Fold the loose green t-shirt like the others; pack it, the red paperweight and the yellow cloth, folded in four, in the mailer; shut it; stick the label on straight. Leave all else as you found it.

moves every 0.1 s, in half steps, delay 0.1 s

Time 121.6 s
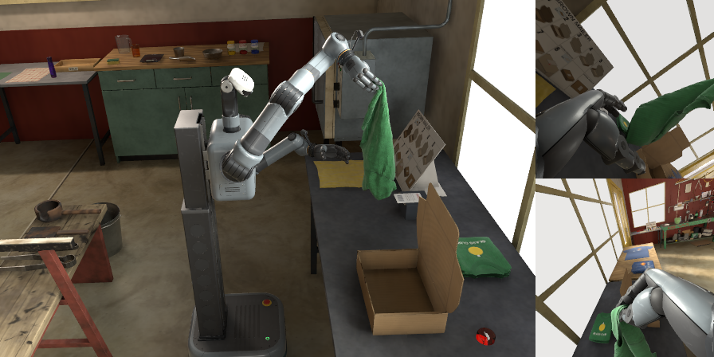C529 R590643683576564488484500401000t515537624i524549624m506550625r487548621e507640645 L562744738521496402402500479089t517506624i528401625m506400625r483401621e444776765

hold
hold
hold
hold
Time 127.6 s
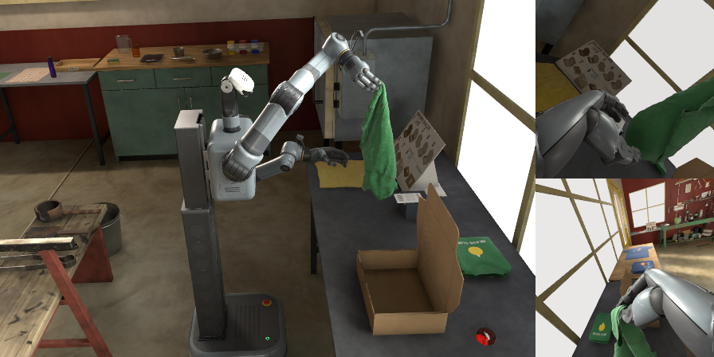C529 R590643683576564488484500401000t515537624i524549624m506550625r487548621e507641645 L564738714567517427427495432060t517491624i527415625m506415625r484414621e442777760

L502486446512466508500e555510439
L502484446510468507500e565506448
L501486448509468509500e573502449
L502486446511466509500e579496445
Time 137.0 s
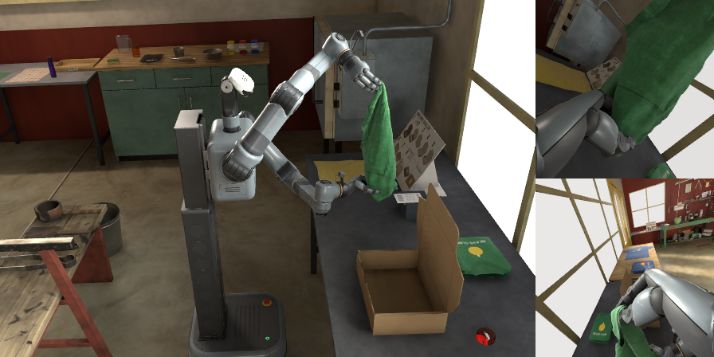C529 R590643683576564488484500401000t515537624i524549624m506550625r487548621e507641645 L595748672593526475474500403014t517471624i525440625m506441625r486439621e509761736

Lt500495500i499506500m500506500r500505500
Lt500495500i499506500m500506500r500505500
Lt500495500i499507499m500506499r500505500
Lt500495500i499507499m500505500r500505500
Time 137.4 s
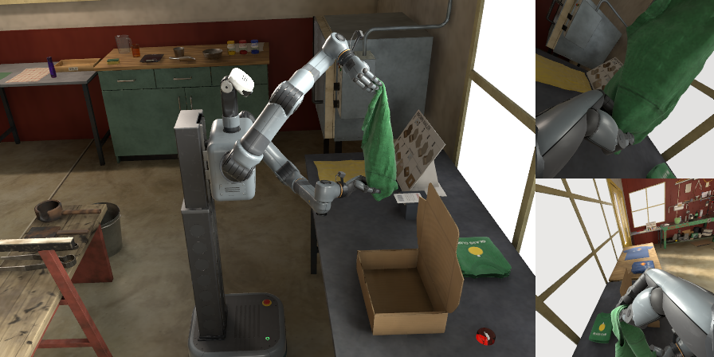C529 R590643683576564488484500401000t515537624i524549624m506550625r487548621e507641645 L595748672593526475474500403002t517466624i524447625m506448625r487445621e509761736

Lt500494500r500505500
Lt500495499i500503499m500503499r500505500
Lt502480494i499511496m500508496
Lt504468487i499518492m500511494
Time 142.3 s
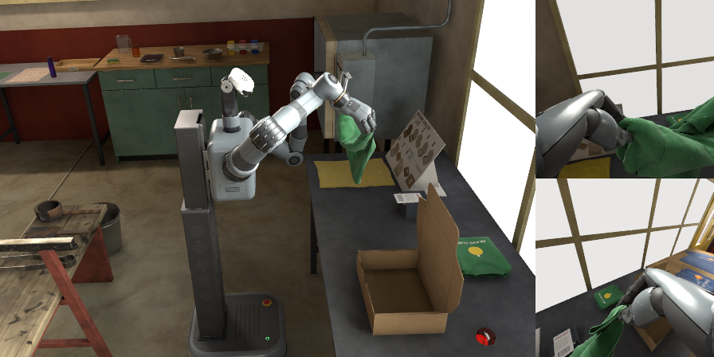C529 R582675659545584531560498420000t515538624i524549624m506550626r487548621e490651592 L571694740534581452406529483000t517463624i524449625m506452625r487452621e517750767

R473524486498484505500 L511460553511514505500e503442578
R475524487498486504500 L512462551511514505500e496442573
R479520488500488504500 L510470542509510504500e490450561
R486514492500492504500 L508480527505506502500e487466544
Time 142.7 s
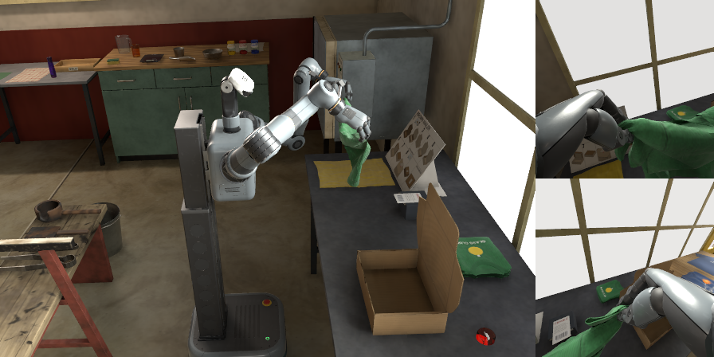C529 R576681656538586534568499427000t515538624i524549624m506550626r487548621e486656586 L573685751526586456404527495000t517463624i524449625m506452625r487452621e518738784

R494506495499496502500 L503490512502504501500e492482523
hold
R500500500 L500500500
hold
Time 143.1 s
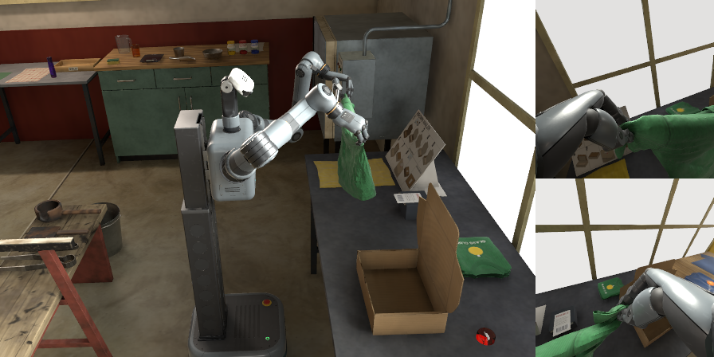C529 R574683655536586535571500429000t515538624i524549624m506550626r487548621e484658584 L574683755524587457403526499000t517463624i524449625m506452625r487452621e516733790

hold
hold
hold
hold
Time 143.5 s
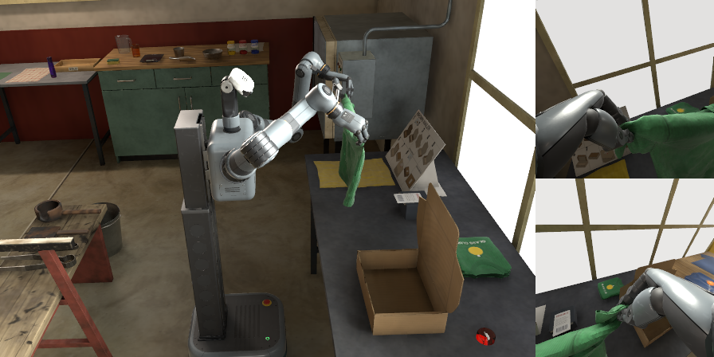C529 R574683655536586535571500429000t515538624i524549624m506550626r487548621e484657584 L574683755524587457403526499000t517463624i524449625m506452625r487452621e516733790

hold
hold
hold
hold
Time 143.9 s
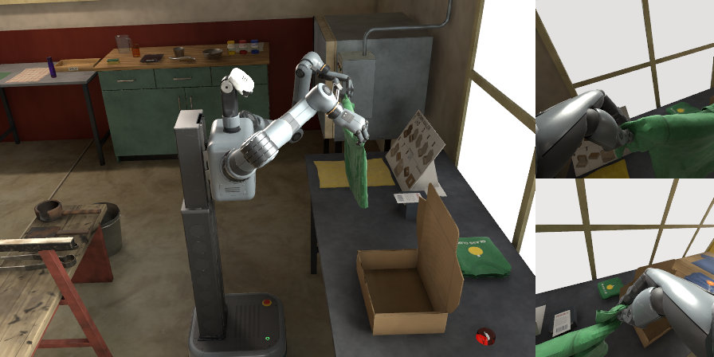C529 R575683655536586535571500429000t515538624i524549624m506550626r487548621e484657584 L574683755524587457403526499000t517463624i524449625m506452625r487452621e516733790

hold
hold
hold
hold
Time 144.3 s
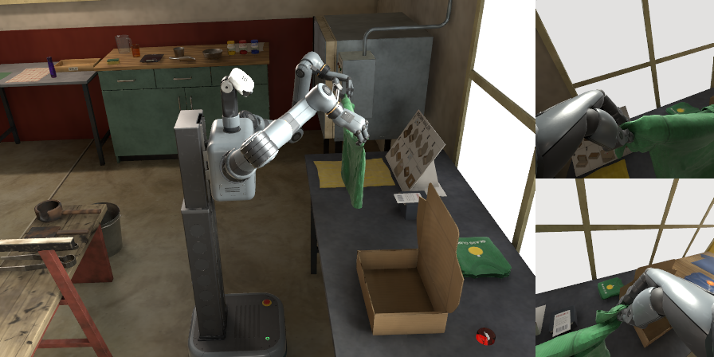C529 R575683655536586535571500429000t515538624i524549624m506550626r487548621e484657584 L574683755524587457403526499000t517463624i524449625m506452625r487452621e516733790

hold
hold
hold
hold
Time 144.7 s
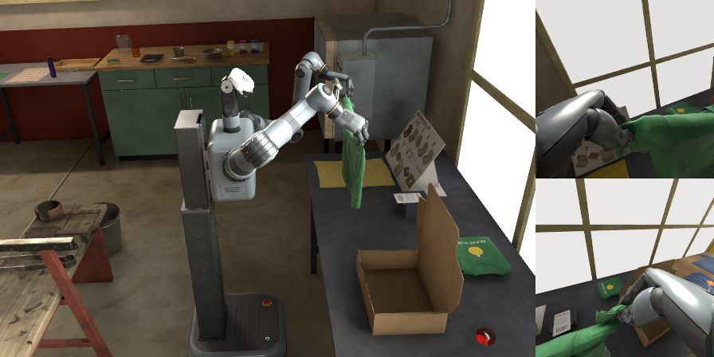C529 R575683655536586535571500429000t515538624i524549624m506550626r487548621e484657584 L574683755524587457403526499000t517463624i524449625m506452625r487452621e516733790

hold
hold
hold
hold
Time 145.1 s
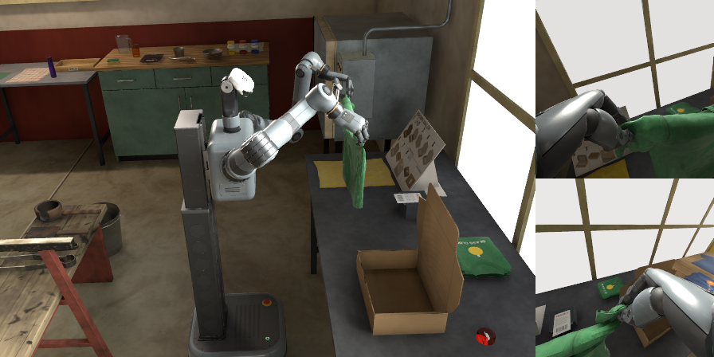C529 R575683655536586535571500429000t515538624i524549624m506550626r487548621e484657584 L574683755524587457403526499000t517463624i524449625m506452625r487452621e516733790

hold
hold
hold
hold
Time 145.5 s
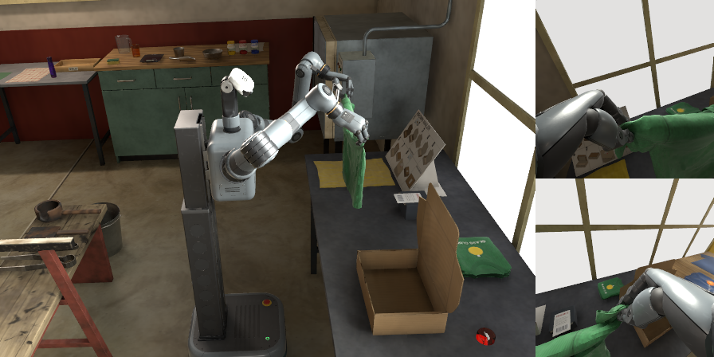C529 R575683655536586535571500429000t515538624i524549624m506550626r487548621e484657584 L574683755524587457403526499000t517463624i524449625m506452625r487452621e516733790

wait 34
B497500500
B487500500
B473500500
B460500500
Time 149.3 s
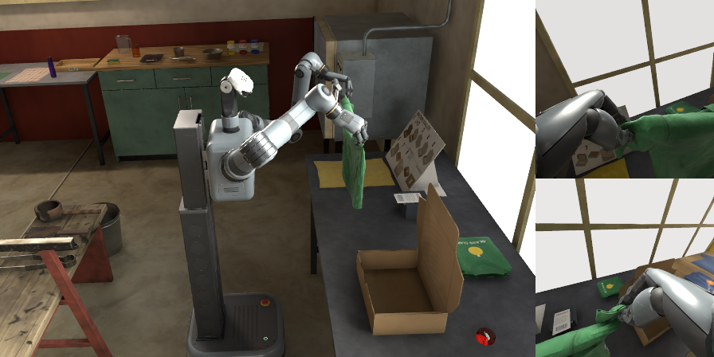C529 R571684655535587535571501429000t515538624i524549624m506550626r487548621e479657584 L571684755523587457403525499000t517463624i524449625m506452625r487452621e511733790

B450500500
B443500500
B439500500
B439500500
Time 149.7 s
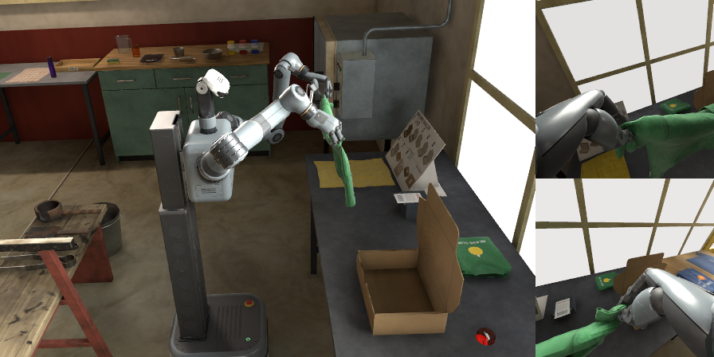C529 R549683655536586535571500429000t515538624i524549624m506550626r487548621e462657584 L548683754524587457403526499000t517463624i524449625m506452625r487452621e494733789

B443500500
B450500500
B459500500
B472500500
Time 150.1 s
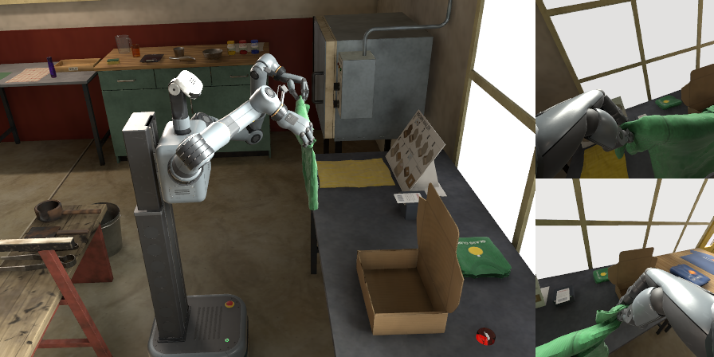C529 R524682655536586535571500429000t515538624i524549624m506550626r487548621e437657583 L524682754524587457404526499000t517463624i524449625m506452625r487452621e469733789

B486500500
hold
hold
hold
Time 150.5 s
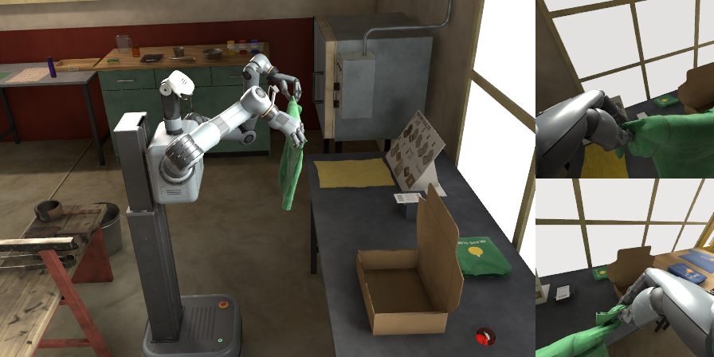C529 R520683655536586535571500429000t515538624i524549624m506550626r487548621e430657583 L520683754524587457403526499000t517463624i524449625m506452625r487452621e462733789

L497498501
hold
hold
hold
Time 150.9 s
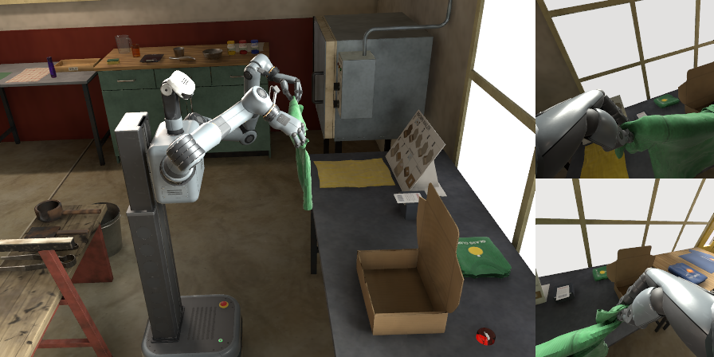C529 R520682655536586535571500429000t515538624i524549624m506550626r487548621e430657583 L519682754524587457403526499000t517463624i524449625m506452625r487452621e462733789

hold
hold
hold
R498510499 L497510501e490508507
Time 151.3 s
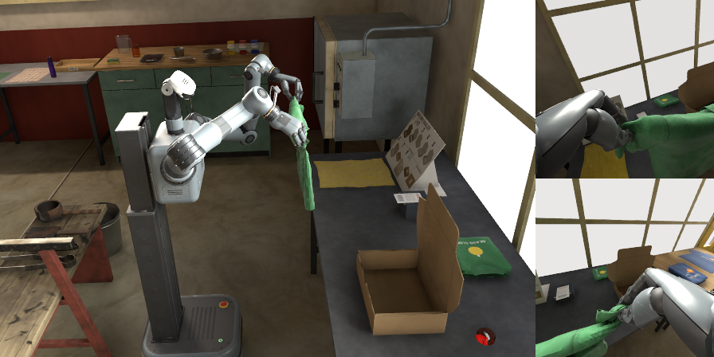C529 R520683655536587535571500429000t515538624i524549624m506550626r487548621e430657583 L520683754524587457403526499000t517463624i524449625m506452625r487452621e462733789

R501524498499500502500 L499524502e477516516
R501542498 L503542503501500503500e465522524
R503550499497500503500 L504552502e457526529
R502556496 L502556501501500503500e451526531
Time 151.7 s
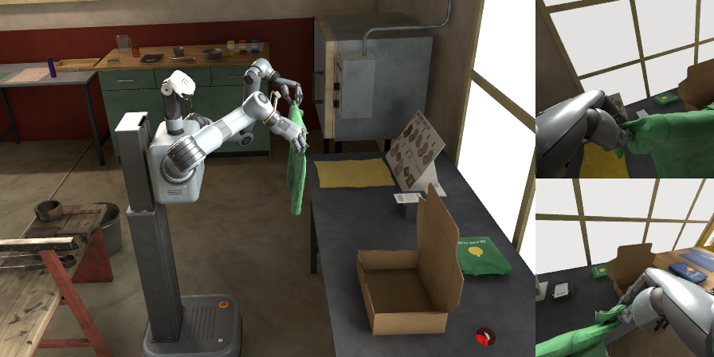C529 R520689654535587535571500429000t515538624i524549624m506550626r487548621e430658583 L520689755523588458403525499000t517463624i524449625m506452625r487452621e457736792

R502556496497500503500 L501556503501500503500e459528519
R502556496 L501556503503500503500
R502556496497500503500 L503558503
R502556495 L503556503501500503500
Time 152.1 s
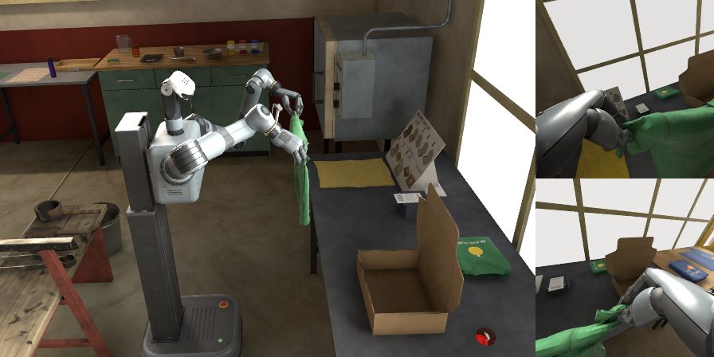C529 R521703653533589532571500429000t515538624i524549624m506550626r487548621e432661582 L520703755521589459403523499000t517463624i524449625m506452625r487452621e447745796

R501556498498500504500 L503556503501500503500
R501556498498500504500 L502556501501500503500
R502556496497500503500 L502556501503500503500
R503556497e514504504 L502556501
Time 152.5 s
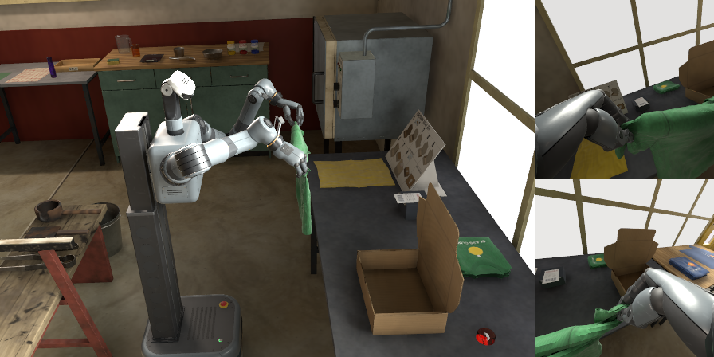C529 R521714653531590531571500429000t515538624i524549624m506550626r487548621e434663581 L521714756520589460402521499000t517463624i524449625m506452625r487452621e441750795

R503556499497500501500 L502556501501502503500
R502556501497500503500 L502556501501500503500
R501556498 L504556502501500503500
R503556499498500504500 L502556501501500503500
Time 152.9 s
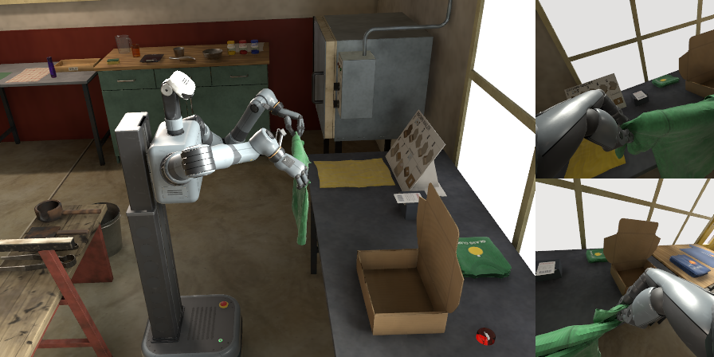C529 R522728653529591529571500429000t515538624i524549624m506550626r487548621e439665582 L521728756518590461402519500000t517463624i524449625m506452625r487452621e433757794

R503556499 L502556501501500503500
R503556499497500503500e525506509 L502556501501500503500
R502556501e526504511 L503556499501500503500
R502554501497500501500 L504556500501500503500
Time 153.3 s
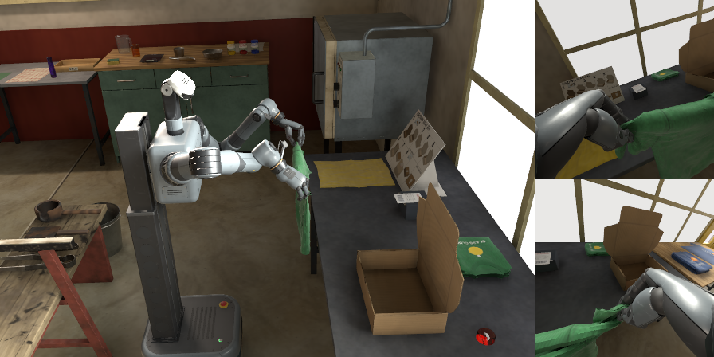C529 R522739652527592527571500430000t515538624i524549624m506550626r487548621e443667583 L522738756516591462402518500000t517463624i524449625m506452625r487452621e427761793

R503556499498500504500 L504556500
R504556500498500504500e530530502 L504556500501500503500
R506554501497500503500 L504556500
R509556500497500503500 L509556500503500503500
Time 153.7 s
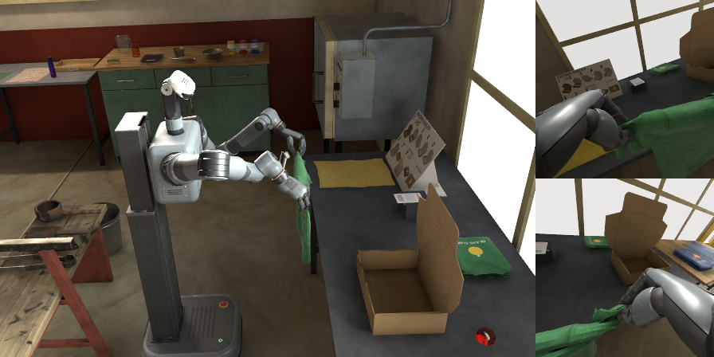C529 R523751653525593526571500430000t515538624i524549624m506550626r487548621e449670585 L523751756515591462401516500000t517463624i524449625m506452625r487452621e421764791

R515554500497500503500e531528509 L515554500
R522552501497500503500e533536510 L522552501501500503500
R527548499497500503500 L526550501503498503500
R531546499497500503500 L533546499503498503500
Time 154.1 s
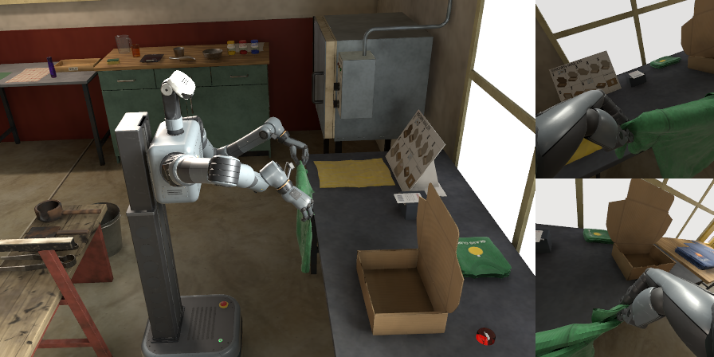C529 R527764653523595523571500430000t515538624i524549624m506550626r487548621e458678588 L527764756512592464401513500000t517463624i524449625m506452625r487452621e420766789

R535542500497500503500 L538542499503500503500
R539540502496500505500 L540538498501500503500
R541538501 L541538501501500503500
R546534501497500503500 L544534500503500503500
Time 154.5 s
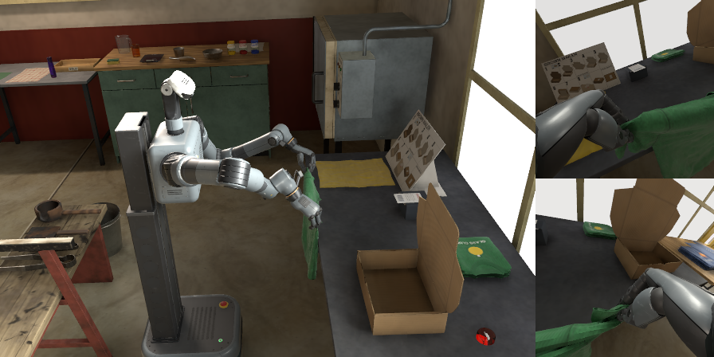C529 R536773653520596520571500430000t515538624i524549624m506550626r487548621e465683594 L535773756510593465401510500000t517463624i524449625m506452625r487452621e425766787

R548530500497500503500e529514533 L548528500
R553522499 L553522499501498503500
R553516499 L552518501
R553514499 L555512500
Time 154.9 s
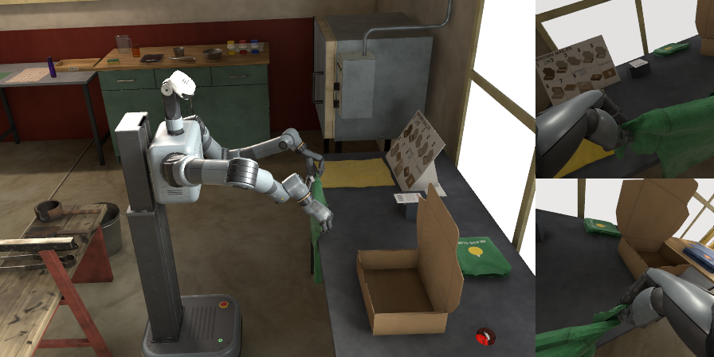C529 R545778653519597518571500430000t515538624i524549624m506550626r487548621e469685599 L545778756508594466400508499000t517463624i524449625m506452625r487452621e432764785

R555512498500500500500 L555510500501500498500
R557508499e520514529 L555506500
R555508500e519512530 L555508500
R555508500e519516530 L556506501
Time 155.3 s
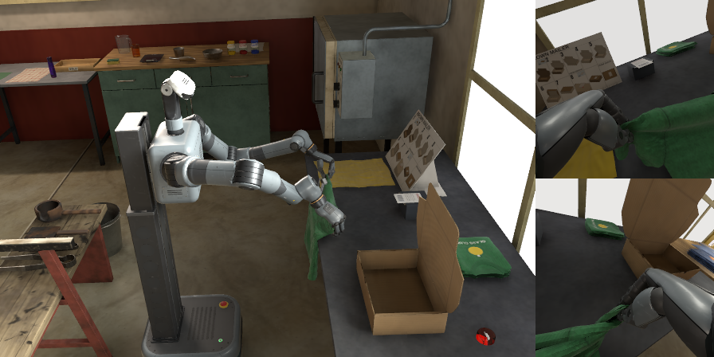C529 R559780653518597518571500430000t515538624i524549624m506550626r487548621e475690606 L558780756508594466400509500000t517463624i524449625m506452625r487452621e444760781

R555508498e517518530 L556506501
R557508499 L557506499
R553508499 L555508500
R544506500 L543504502
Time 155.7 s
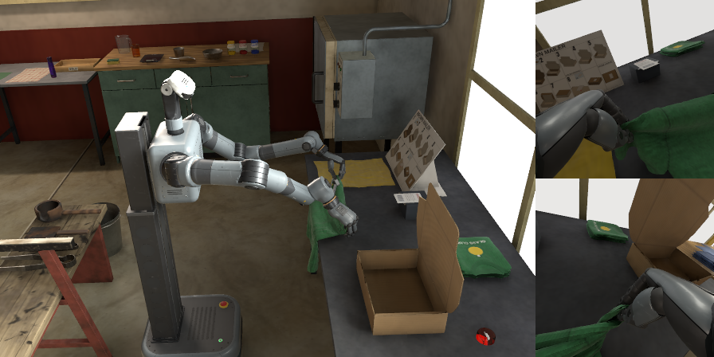C529 R569782653518597518571500430000t515538624i524549624m506550626r487548621e478693611 L569782756508594466400508500000t517463624i524449625m506452625r487452621e452756778

R533502499 L530502500
R516502498 L515500500
hold
hold
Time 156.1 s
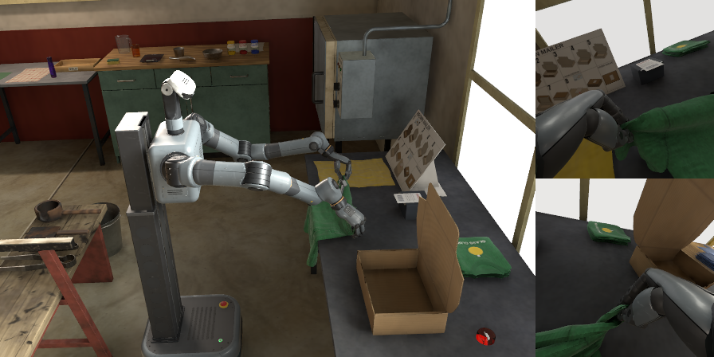C529 R575783653518597518571500430000t515538624i524549624m506550626r487548621e480697615 L575783756508594466400509500000t517463624i524449625m506452625r487452621e458751775

hold
hold
hold
hold
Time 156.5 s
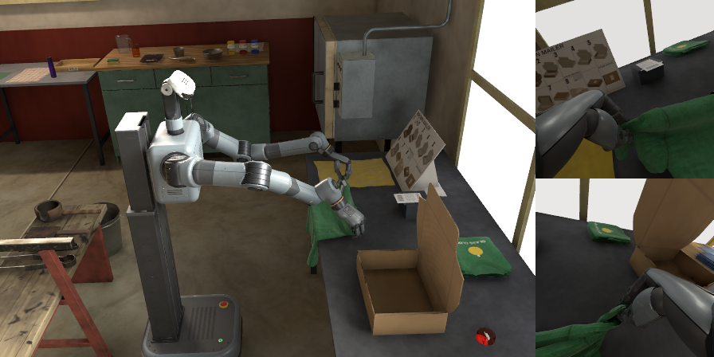C529 R575783653518597518571500430000t515538624i524549624m506550626r487548621e480697615 L575783756508594466400509499000t517463624i524449625m506452625r487452621e458751775

hold
B501500500
B508500500
B521500500
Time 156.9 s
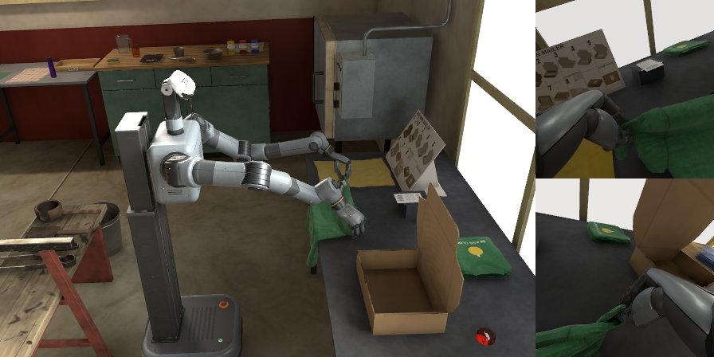C529 R575782653519597518571499430000t515538624i524549624m506550626r487548621e480697615 L575782756509594466400509499000t517463624i524449625m506452625r487452621e458751775

B535500500
B546500500
B553500500
B555500500
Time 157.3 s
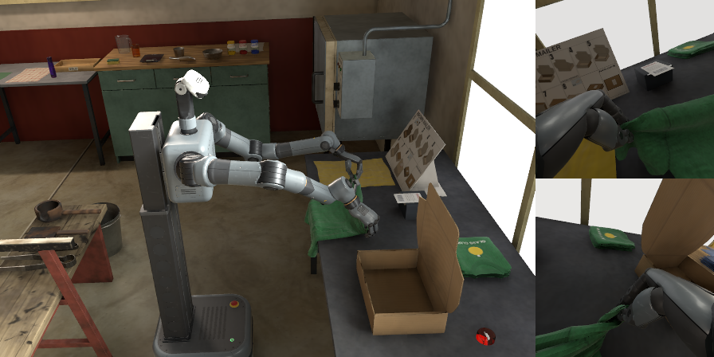C529 R595783653519597518571499430000t515538624i524549624m506550626r487548621e499697615 L594783756509594466400509499000t517463624i524449625m506452625r487452621e477752775

B552500499
B545500499
B535500500
B523500500
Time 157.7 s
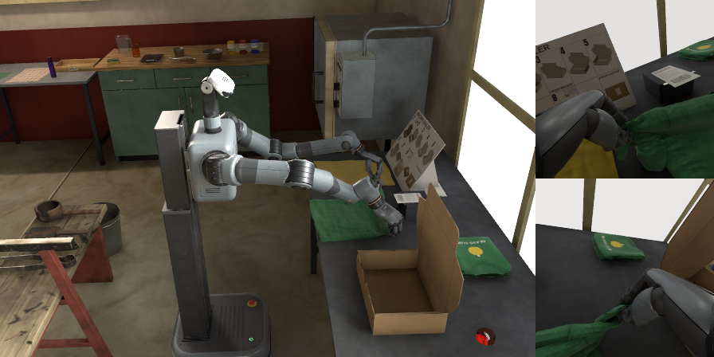C529 R615783653518597518571500430000t515538624i524549624m506550626r487548621e519697615 L615783756508594466400508500000t517463624i524449625m506452625r487452621e497751775

hold
hold
hold
hold
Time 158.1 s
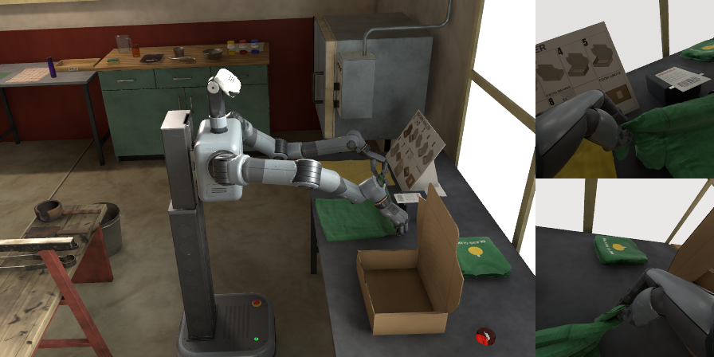C529 R617783653518597518571500430000t515538624i524549624m506551626r487548621e521697615 L616782756508594466400509500000t517463624i524449625m506452625r487452621e500751775

hold
hold
hold
hold
